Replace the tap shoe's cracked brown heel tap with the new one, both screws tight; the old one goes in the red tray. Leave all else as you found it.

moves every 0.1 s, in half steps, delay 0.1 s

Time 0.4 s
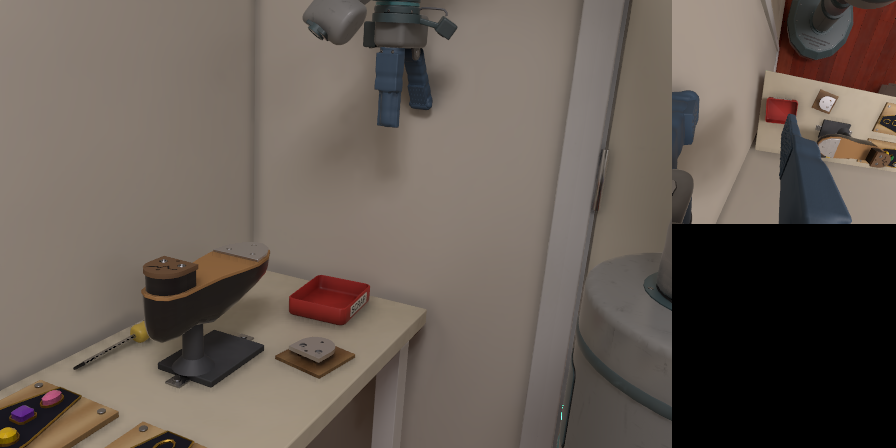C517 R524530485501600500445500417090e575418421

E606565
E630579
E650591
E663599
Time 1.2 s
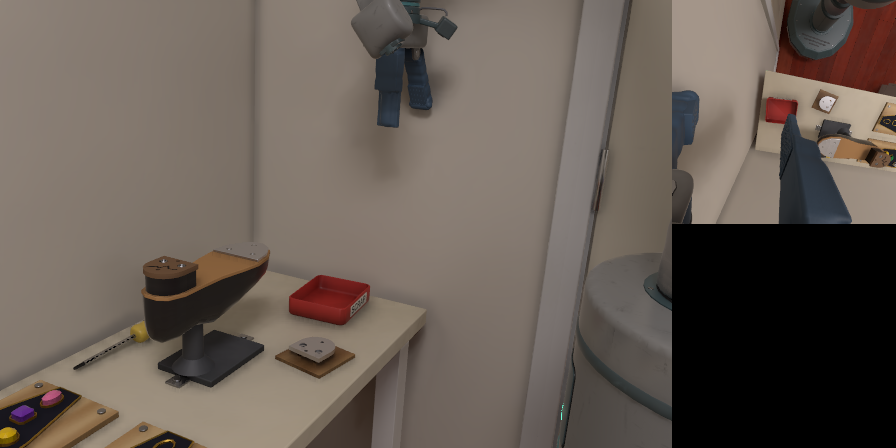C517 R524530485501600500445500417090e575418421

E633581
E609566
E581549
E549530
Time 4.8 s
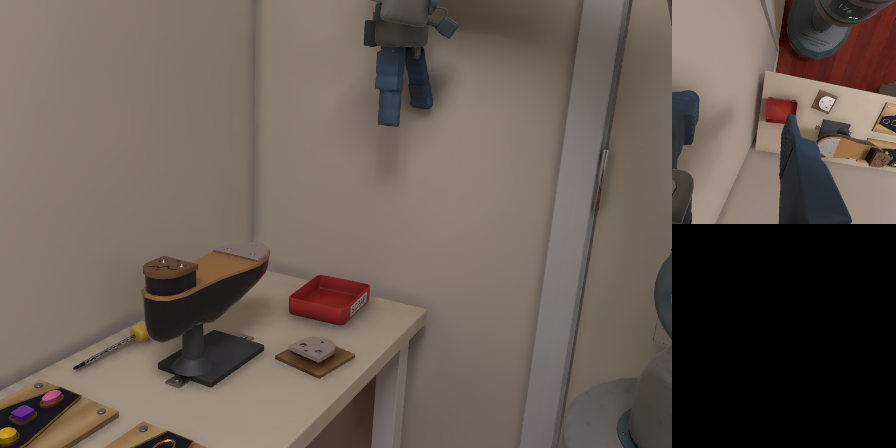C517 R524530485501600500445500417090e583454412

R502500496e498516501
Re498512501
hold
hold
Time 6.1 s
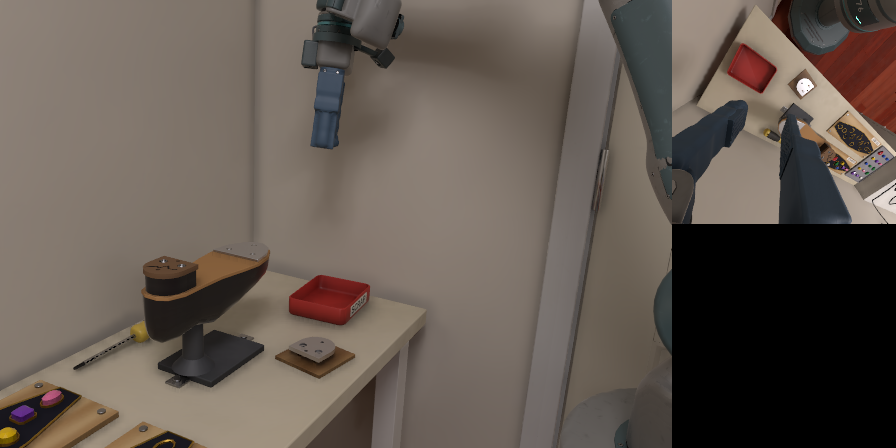C517 R493542477488596476508476403042e565468426

R390570467484428545500
R394576469485434546500
R398580471489440547500
R404584472491446546500
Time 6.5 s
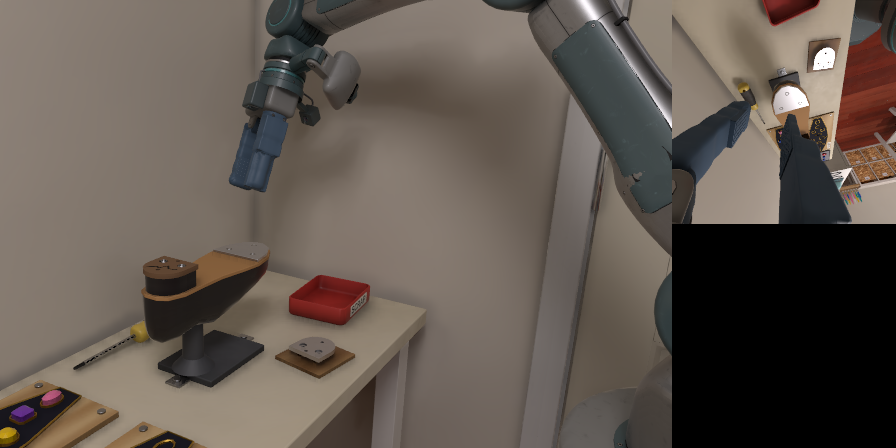C517 R473556471479588457556475421042e554478434

R413592476493456540500
R421600477496468535500
R438604484498482522500
R460600490
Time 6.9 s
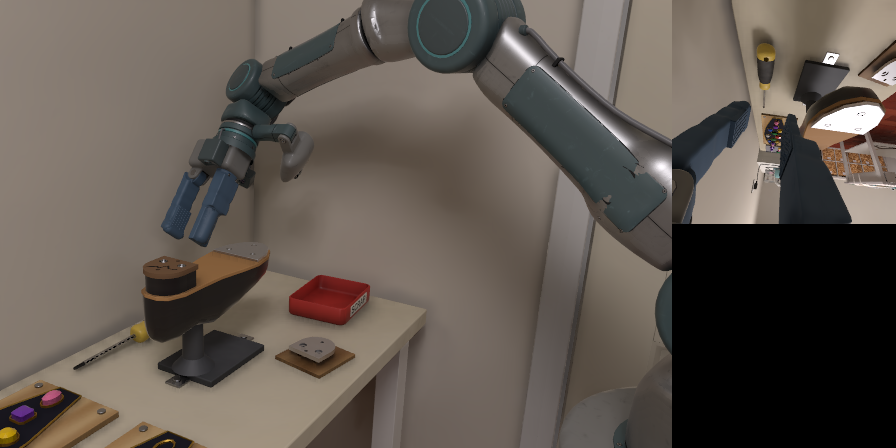C517 R453576466472578444584492447042e540495443

R479578495
R494550497
R502524499
R502510499
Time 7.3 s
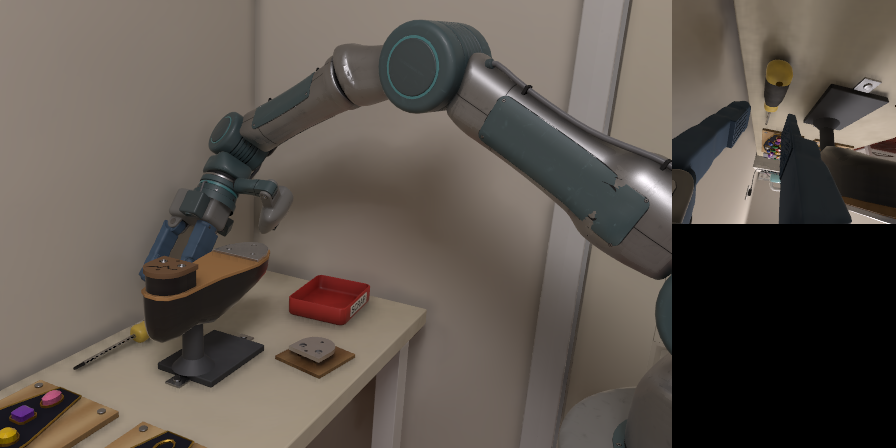C517 R448593465471576442586494449042e534505445

hold
hold
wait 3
R504496498
R503494496
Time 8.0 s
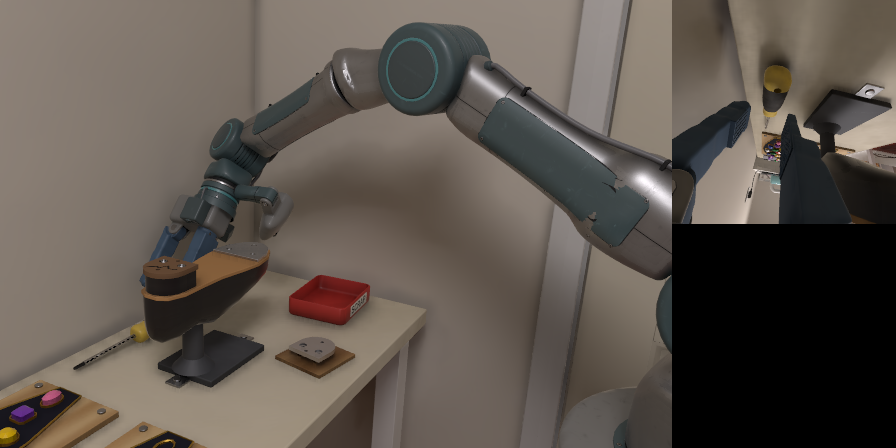C517 R448594465471577443586495449042e534506445

hold
hold
hold
R502510499
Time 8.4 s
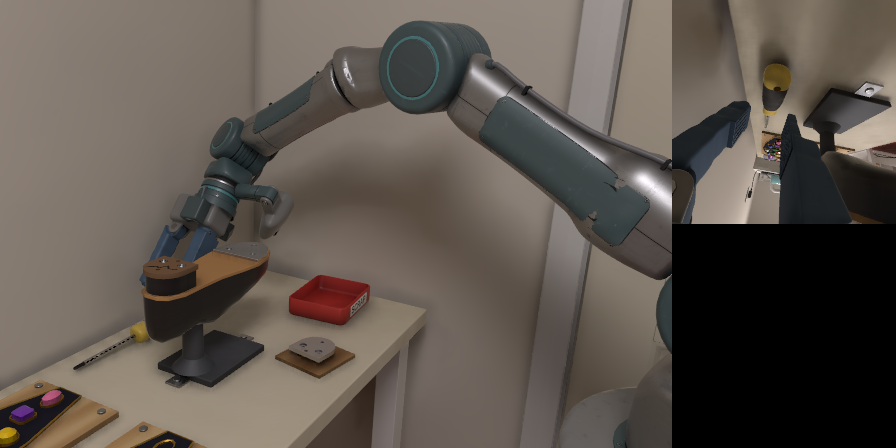C517 R448594464471577443586495449042e534505445

R500522500
R498530501
R500532500
R501532497
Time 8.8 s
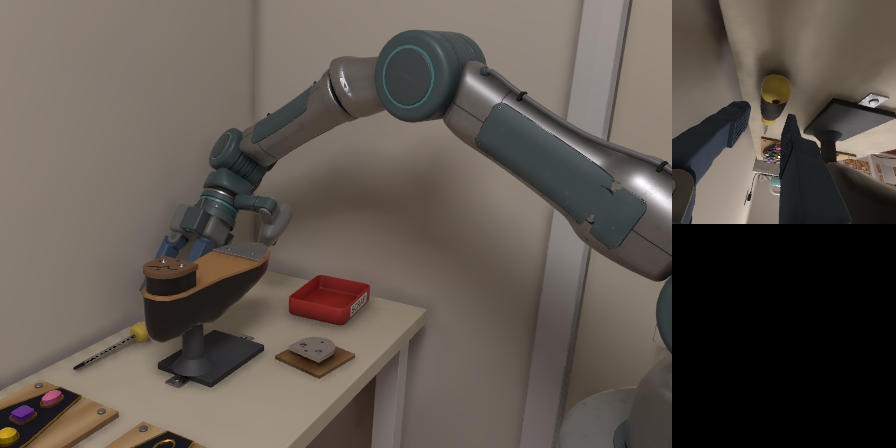C517 R447599465471577443586494449042e533508446

R501528497
R501520497
R502512499
R498504501
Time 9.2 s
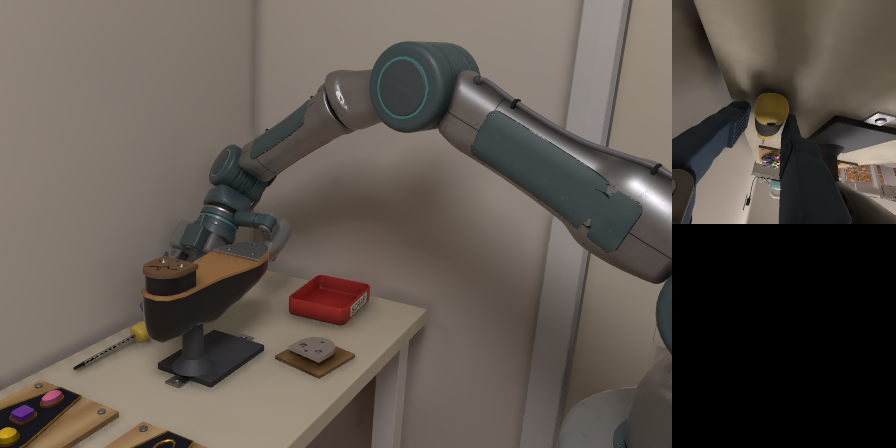C517 R447605465471577443586494449042e532511447

R496500502
hold
hold
hold
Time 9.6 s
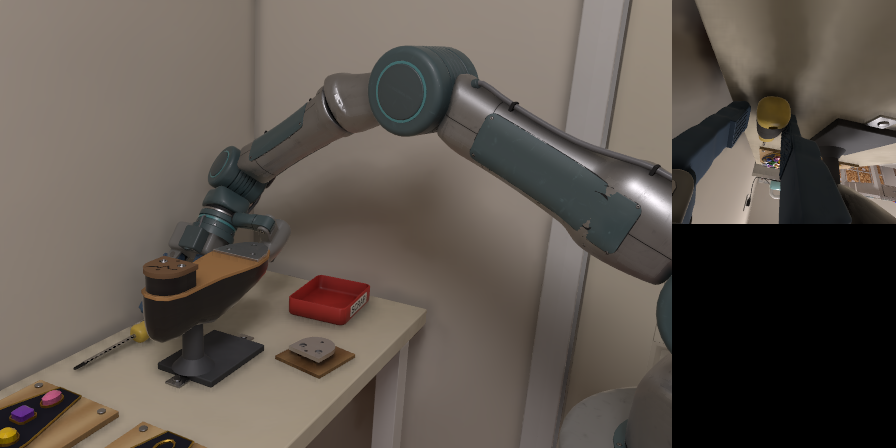C517 R447605465471577443586495449042e531512447

R501498497501500502460
R501498497500500500460
R502498499500500500461
hold
hold
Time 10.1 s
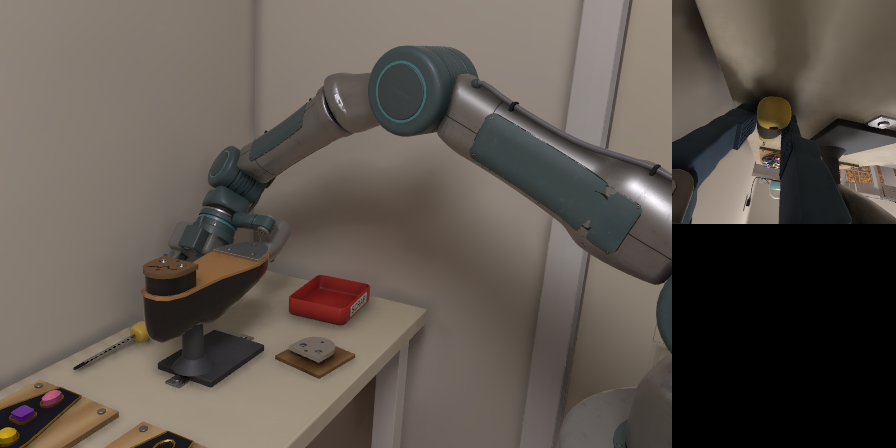C517 R447605465471577443586495449033e531512447

hold
R501478497
R501454497499502498500
R504426495494514494500
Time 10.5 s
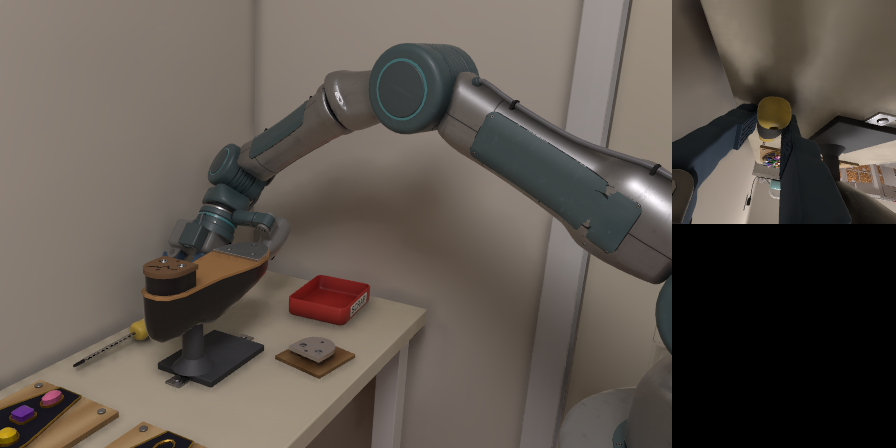C517 R447603465471577443586495449033e532511447

R511406494487526489500
R522386490480540481500
R532374483473552475500
R545372474464564469500
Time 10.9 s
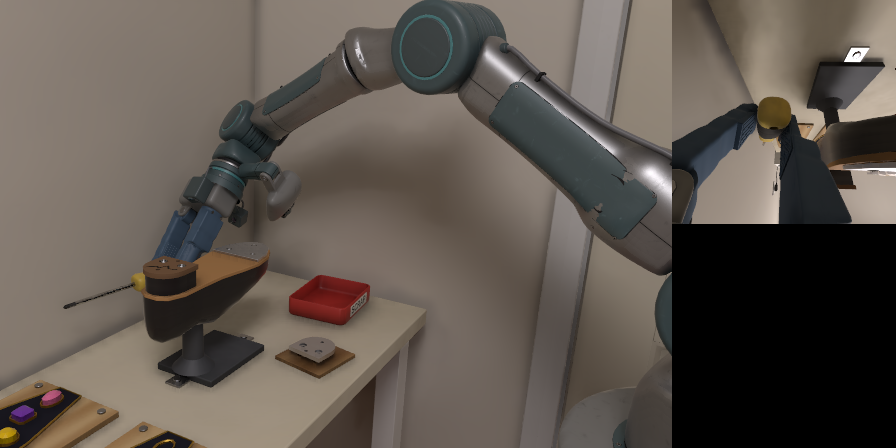C517 R449583464465574443570480431033e537499444

R557378472458572464500
R563388469450580461500
R565398467444582457500
R563412470439582457500
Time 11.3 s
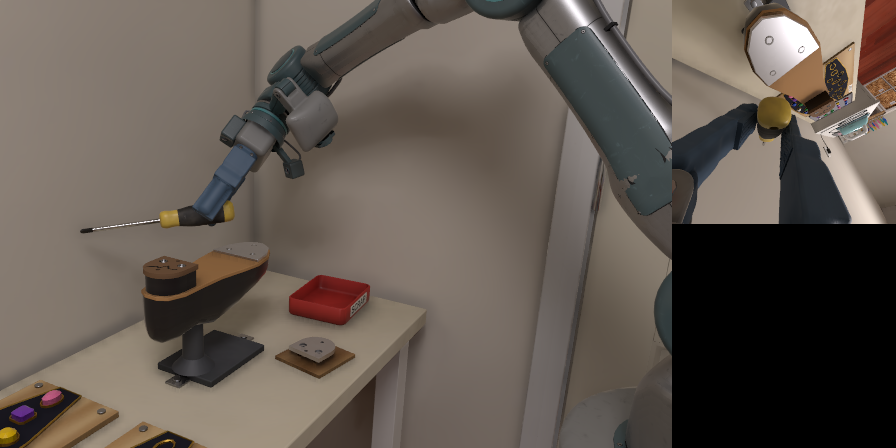C517 R461558458452567444514443419033e553478434

R558422474436580458500
R548432479433578459500
R540440484431576460500
R531450490427576462500
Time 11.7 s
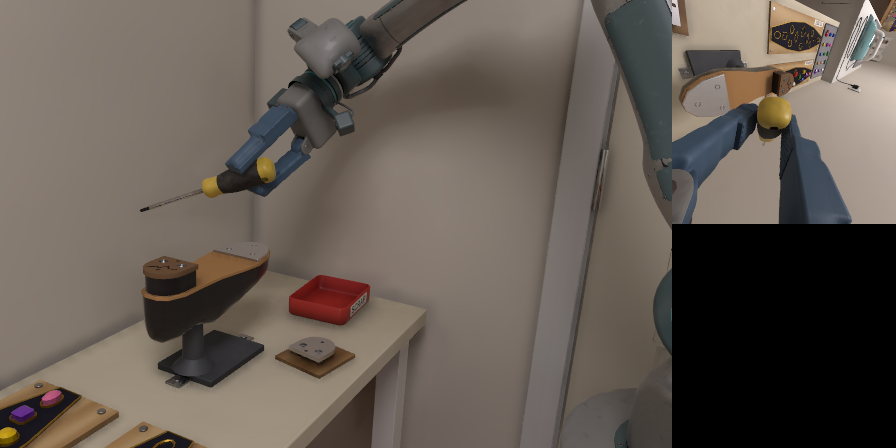C517 R473542453439559448453419464033e569465424

R524454492425574462500
R515460496424572465500
R508468501420570467500
R502476505417568470500
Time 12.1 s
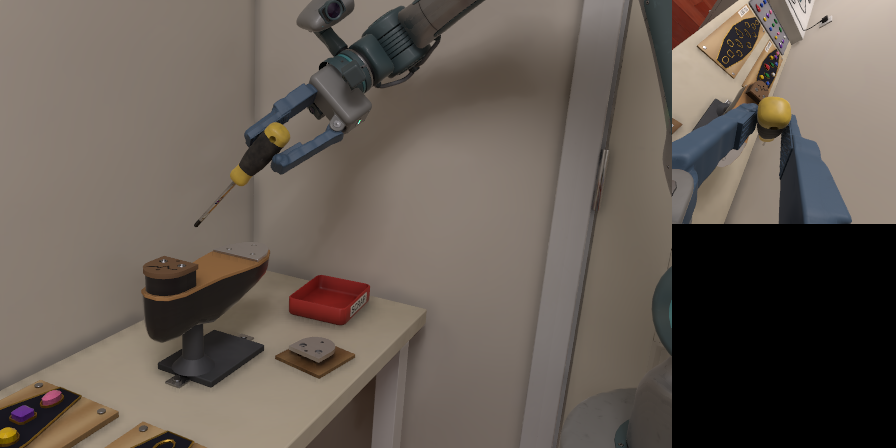C517 R477533452425549456434443549033e580459415

R499484508419564471500
R498492506428556475500
R497500503440544483500
R497510501463528490500
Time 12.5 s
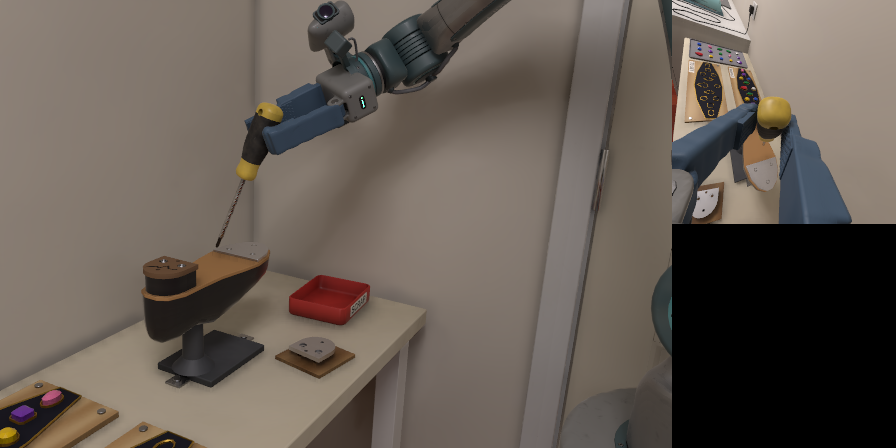C517 R477531454417542464455487588033e582458412

R500518500484512496500
R503514499
hold
R501500496501500498500
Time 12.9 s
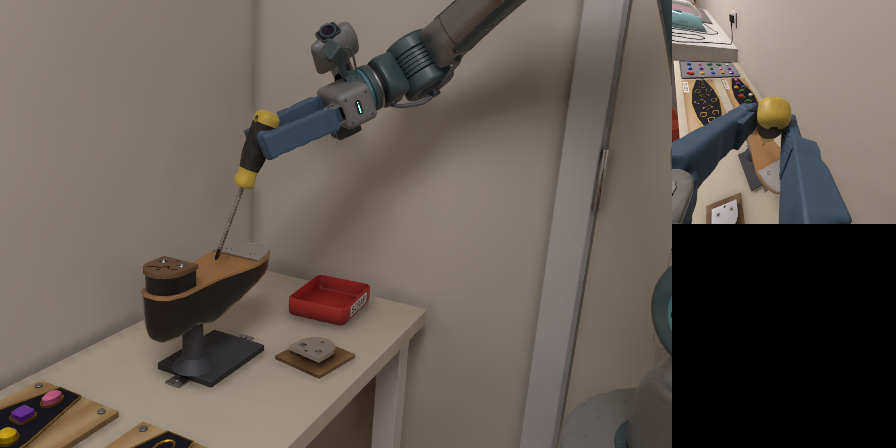C517 R476534455415541466463500593033e582458413

hold
R501496498500500500500
hold
hold
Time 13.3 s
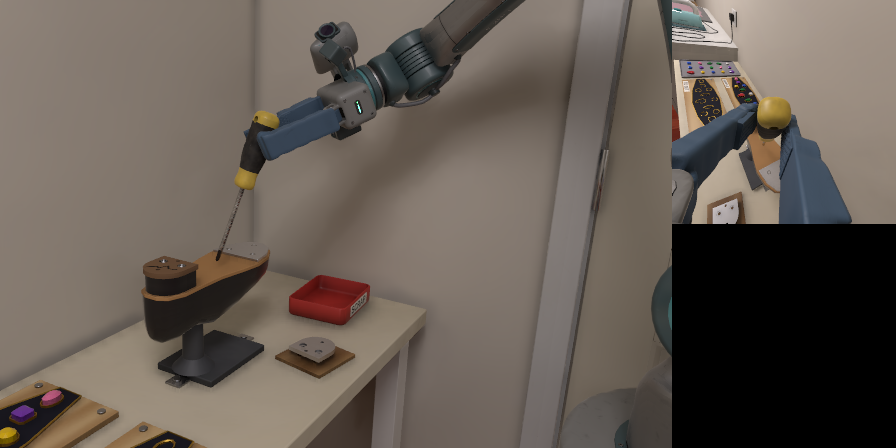C517 R476534454415541466463500593033e582458413

hold
R501500496
R501506496
R501508498
R501510498
